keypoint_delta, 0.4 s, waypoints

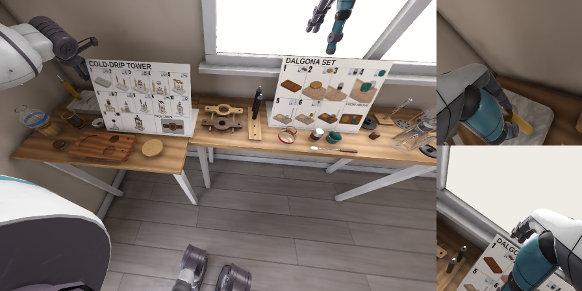R 294 172 489, -1 100 0, 1 0 100, 119, tips 21 -14 152, 30 130 154, 6 130 155. L -595 420 634, 0 100 0, 75 0 -66, 10, tips 22 -36 153, 23 -79 155, 9 -54 93. Base. Camera 555, 0 83 55, 100 0 0

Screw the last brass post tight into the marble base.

Rt500500500m500500500 L500500500492500507507500494t503472491i505527491m500500496 B500500500
